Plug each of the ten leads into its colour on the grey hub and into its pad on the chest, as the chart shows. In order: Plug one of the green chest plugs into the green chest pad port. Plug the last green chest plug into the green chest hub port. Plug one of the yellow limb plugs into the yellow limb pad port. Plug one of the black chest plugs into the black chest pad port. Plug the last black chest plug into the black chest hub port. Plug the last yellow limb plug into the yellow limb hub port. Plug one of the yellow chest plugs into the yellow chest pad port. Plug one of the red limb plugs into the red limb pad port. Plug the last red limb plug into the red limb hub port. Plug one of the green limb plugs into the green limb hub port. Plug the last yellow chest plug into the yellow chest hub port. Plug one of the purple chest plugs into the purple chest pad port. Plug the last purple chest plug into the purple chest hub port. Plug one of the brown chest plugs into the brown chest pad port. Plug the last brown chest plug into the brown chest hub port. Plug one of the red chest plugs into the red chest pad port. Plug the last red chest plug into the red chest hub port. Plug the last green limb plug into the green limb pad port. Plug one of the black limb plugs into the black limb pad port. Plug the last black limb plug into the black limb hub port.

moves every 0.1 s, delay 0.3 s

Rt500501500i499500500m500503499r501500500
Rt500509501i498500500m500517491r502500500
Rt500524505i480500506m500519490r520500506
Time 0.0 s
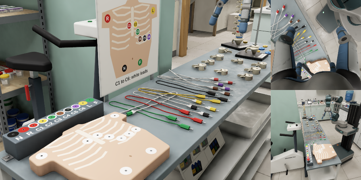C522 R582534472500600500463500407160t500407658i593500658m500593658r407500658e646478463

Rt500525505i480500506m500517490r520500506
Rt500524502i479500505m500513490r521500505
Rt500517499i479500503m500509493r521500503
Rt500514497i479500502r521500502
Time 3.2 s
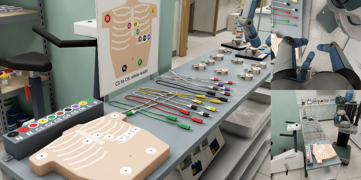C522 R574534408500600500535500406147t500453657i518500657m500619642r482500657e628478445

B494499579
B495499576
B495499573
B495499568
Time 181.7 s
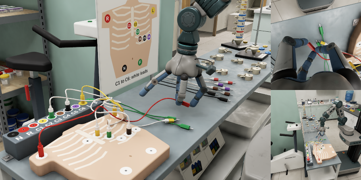C522 R535595464491600501401491507146t500453657i510500653m500618643r490500653e590484438

Rt500510503
Rt500509503
Rt500511502
Rt500512501
Rt500514499
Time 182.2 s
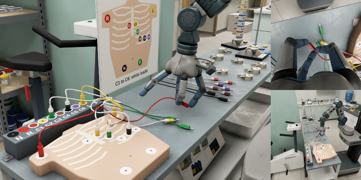C522 R536595464491600501401491507138t500461660i510500653m500618643r490500653e590484438

Rt500507499
hold
hold
hold
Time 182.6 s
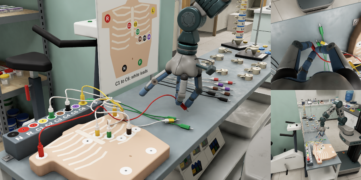C522 R536595464491600501401491507125t500474661i510500653m500618643r490500653e590484438

R492489497500500502500
R482477494500501504500
R472468490501501506500
R465466488501502507500
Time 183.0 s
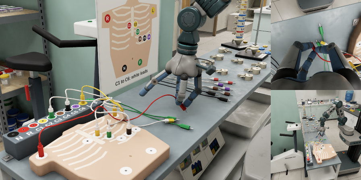C522 R535595464491600501401491507125t500474661i510500653m500618643r490500653e591484437

R460467486501502508500
R457471484500502509500
R454477483500502509500
R451483483501502509500
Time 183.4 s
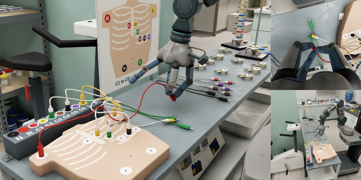C522 R522582460482598502402482509125t500474661i510500653m500618643r490500653e592481434

R450489482501501509500
R449492482501501509500
R449495482502502509500
R448497482502502508500
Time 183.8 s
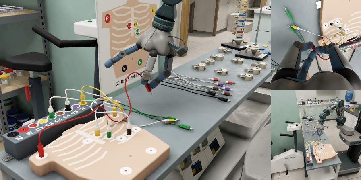C522 R502573452470595504405470512125t500474661i510500653m500618643r490500653e584482432

R448497481501502508500e471512496
R449497482501502509500e472511494
R450497482502502509500e470509492
R448498481502501509500e468511492
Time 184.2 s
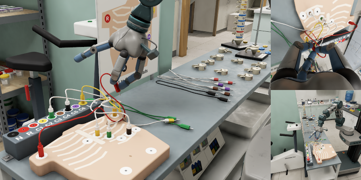C522 R480570444459591506410459513125t500474661i510500653m500618643r490500653e572485431

R448498481502501509500
R450496483502502509500
R448497483502502509500
R448499482502501508500
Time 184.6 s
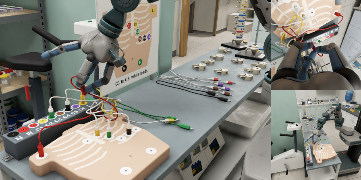C522 R458569436449585509416448515125t500474661i510500653m500618643r490500653e558490427

R452503483502502508500
R457510485502502508500
R469520489501501506500
R483528494
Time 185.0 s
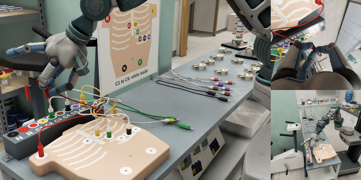C522 R436568428439579512423438515125t500474661i510500653m500618643r490500653e543496422

R493529499
R498527501
R501517500
R501506500
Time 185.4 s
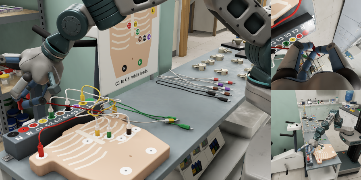C522 R425577424435575513427434516125t500474661i510500653m500618643r490500653e534503419

hold
hold
hold
R501505500501500502500
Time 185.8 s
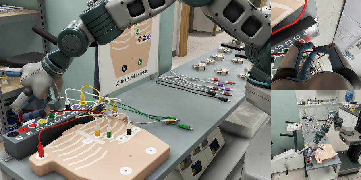C522 R425583424435575513427433516125t500474661i510500653m500618643r490500653e532504419

R502510500502500503500
R502511500501500503500
R501508500
R500507500500500500500
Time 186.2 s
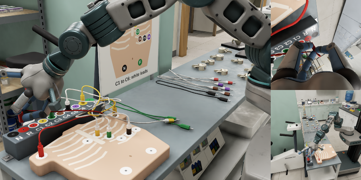C522 R425585424433573514429431515125t500474661i510500653m500618643r490500653e533505418

R500506499
R500505500
hold
hold
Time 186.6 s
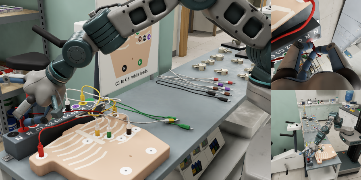C522 R425587424432572515430430515125t500474661i510500653m500618643r490500653e532506418

R500503500
R500503500500500499500
R499503500499500494500
R499503501497500487500
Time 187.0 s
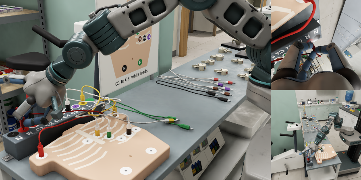C522 R425588424432572514430430515125t500474661i510500653m500618643r490500653e532506418

R497502501495500481500
R498501501495500477500
R498502500495500476500
R498503500495500479500
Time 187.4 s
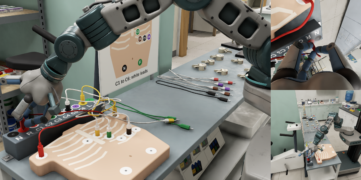C522 R425588424444582512420443517124t500475661i510500653m500618643r490500653e527507419

R499506500497500486500
R500510501499500493500e488514499
R500513500
R500516501
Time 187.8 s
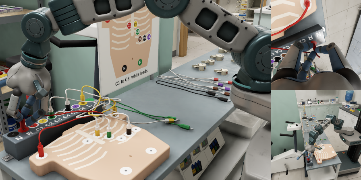C522 R425589424469595507407468520124t500475661i510500653m500618643r490500653e515511418

R500514500
R501511501
R502506501i492500496
R502501501
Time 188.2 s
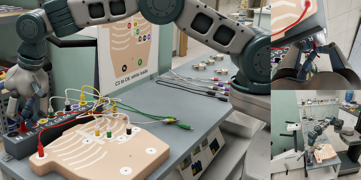C522 R425590424470595507407469520124t500475661i509500652m500618643r490500652e514514418

R502500501
R501501501
Ri491500495
hold
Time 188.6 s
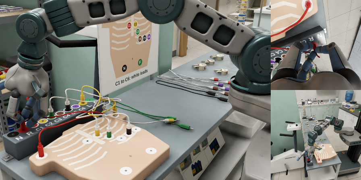C522 R425590424471595506407470520124t500475661i510500652m500618643r490500653e514513418

Rt500493497i506500500m500493505r494500500
Rt500492498m500486510
Rt500492497i506500500m500486509
Rt500488499i507500500m500485509r493500501
Rt500486499i505500503m500486507r494500503
Rt500488500i500500503r498500503
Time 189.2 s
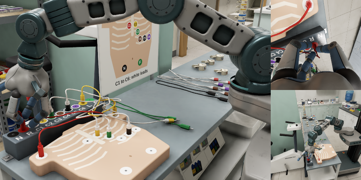C522 R425590424471596506406471520121t500468658i515500652m500608650r486500652e514513418

Ri496500501r502500502
Ri497500502r502500502
Ri500500502r500500502
Rr498500503
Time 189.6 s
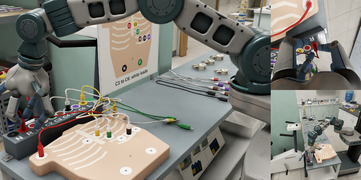C522 R425590424471596506406471520122t500454658i518500655m500595657r483500655e514513418

Ri502500502r498500502
Ri501500501
hold
R500498500
R500486500
R500473500
R503462501
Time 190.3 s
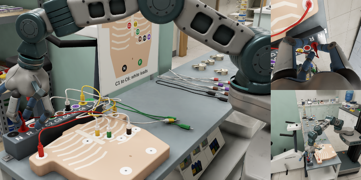C522 R425590424471596506406471520122t500453658i518500657m500594657r483500657e514513418

R509459503
R524468510499501498500
R539481516499502497500
R548491520499503497500
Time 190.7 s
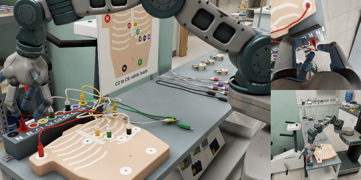C522 R426578424471595506407470520122t500453658i518500657m500594657r482500657e517507418

R551497520499503497500
R552500520499503496500
R553501520499503496500e541485514
R552500520499502496500
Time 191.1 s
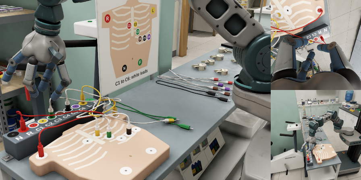C522 R442571431474596506406473523122t500453658i518500657m500594657r482500657e533497424

R552500521499502496500
R552500521499503496500
R552500520498503496500
R552500520498502497500
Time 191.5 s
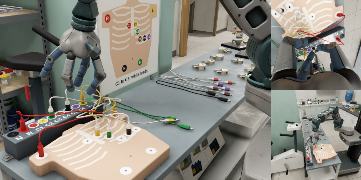C522 R465571440479598506406478526122t500453658i518500657m500594657r482500657e550490429

R551500521499502496500
R552500521499503496500
R552500521499503496500
R552500520498502497500
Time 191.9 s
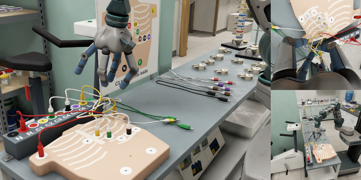C522 R487571449483598505406482530122t500453658i518500657m500594657r482500657e567485433

R551500520498503497500
R548505520499503496500
R544512518499503496500
R531522512
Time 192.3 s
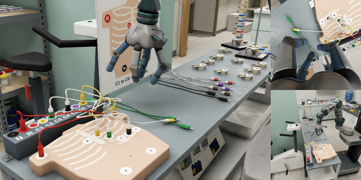C522 R509571458487599504407487534122t500453658i518500657m500594657r482500657e583481434

R519529507
R508535503
R502536501e487510509
R500533500
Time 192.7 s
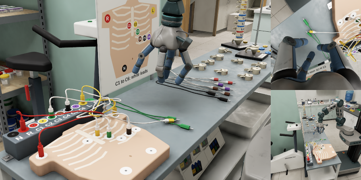C522 R525578465491600503408490537122t500453658i518500657m500594657r482500657e588481435

R500528500
R499517500
hold
hold
